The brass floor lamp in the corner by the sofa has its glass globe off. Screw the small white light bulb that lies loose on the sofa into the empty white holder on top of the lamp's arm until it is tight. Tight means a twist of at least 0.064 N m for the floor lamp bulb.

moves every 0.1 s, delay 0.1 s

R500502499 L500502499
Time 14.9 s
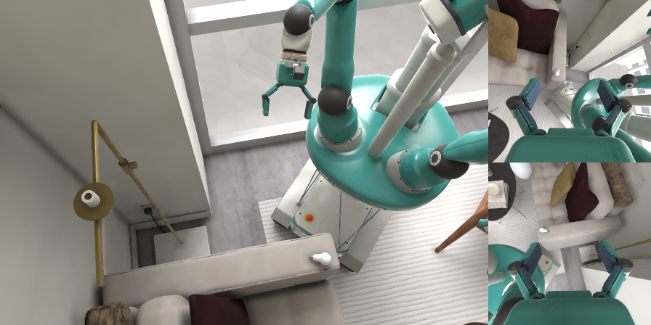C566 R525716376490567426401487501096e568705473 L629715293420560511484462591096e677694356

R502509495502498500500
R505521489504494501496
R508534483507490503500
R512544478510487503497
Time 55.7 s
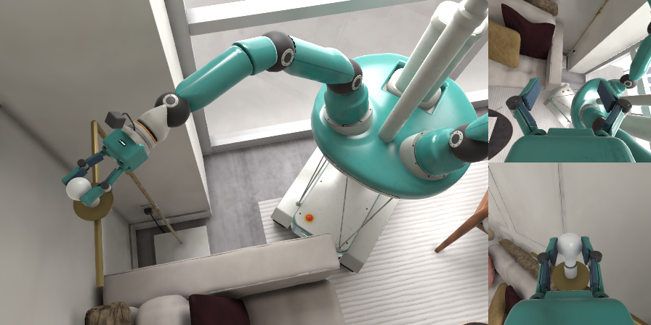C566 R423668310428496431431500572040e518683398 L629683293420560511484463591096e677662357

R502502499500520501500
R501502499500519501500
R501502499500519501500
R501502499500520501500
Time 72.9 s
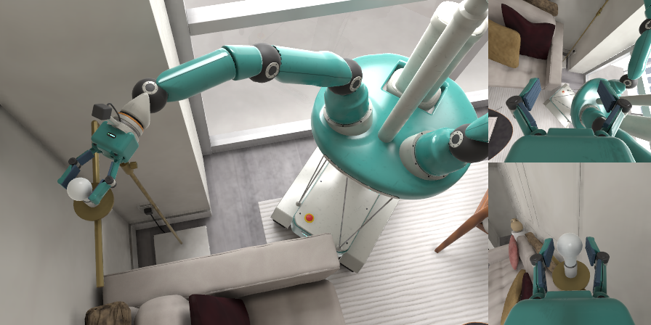C566 R423669310455496411411500545057e508693398 L629683293420559511484462591096e677662357

R501502499500500500460
hold
R501503499500500500460
R501503499500500500490
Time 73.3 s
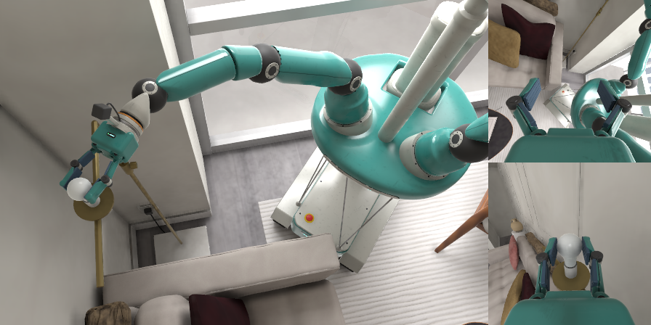C566 R423669310455496411411500545041e508693398 L629683293420560511484462591096e677662357

R501503499500500500490
R501503499500500500490
R501503499500505500500
R501503499500512500500
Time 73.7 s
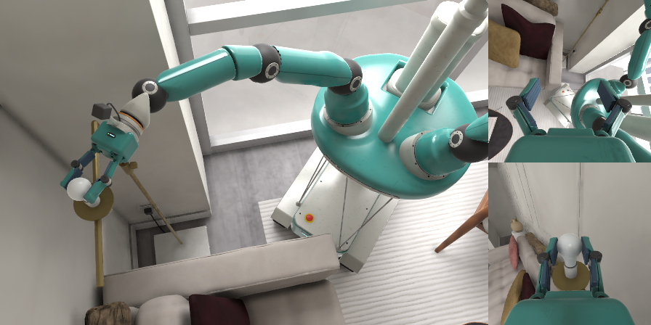C566 R423669310455496411411500545040e509691399 L629683293420560511484462591096e677662357

R501503499500518500500
R501502499500520500500
R501503499501520500500
R501503499500520500500
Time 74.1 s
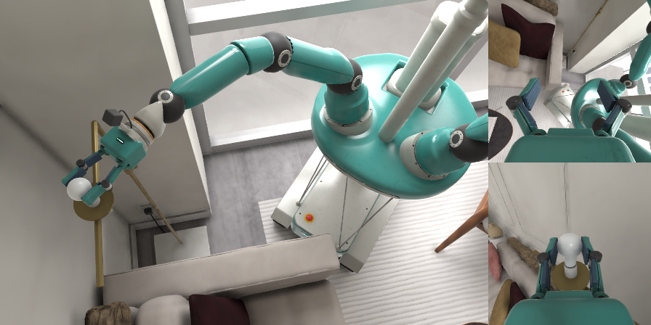C566 R423669310436496423423500564040e515684400 L629683293420560511484463591096e677662357

R501503499500520501500
R501503499500520501500
R501503499500520501500
R501503499500519501500
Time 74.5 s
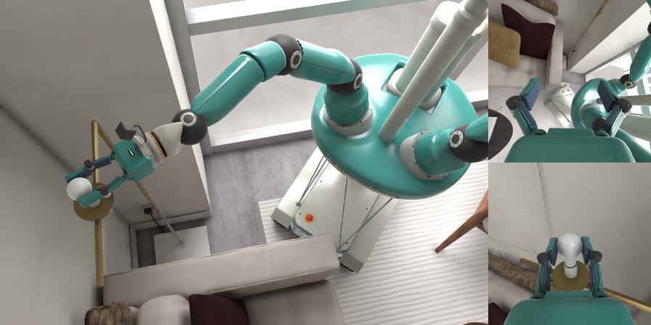C566 R423669310414496449449500586040e520683392 L629683292420560511484462591096e677662357

R500503499500519500500
R500502499500520500500
R501503499500516500500
hold
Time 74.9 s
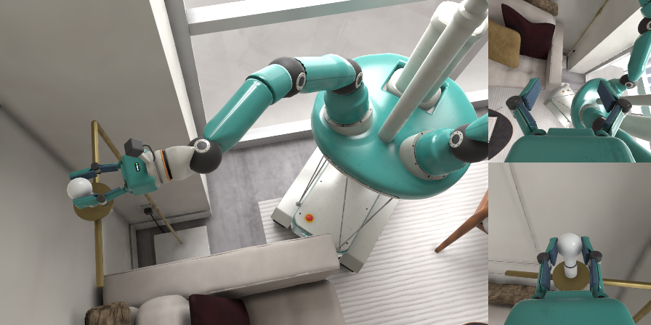C566 R424669310403496476476500597040e522692378 L629683292420560511484463591096e677662357

hold
hold
R501503500500500500516
hold
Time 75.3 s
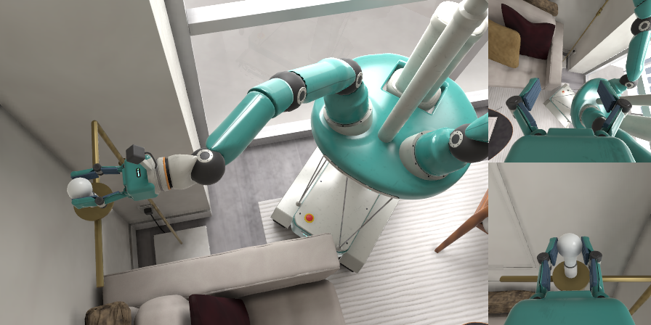C566 R424669310402496479479500598040e522692377 L629683293420560511484462591096e677662357

hold
hold
hold
hold
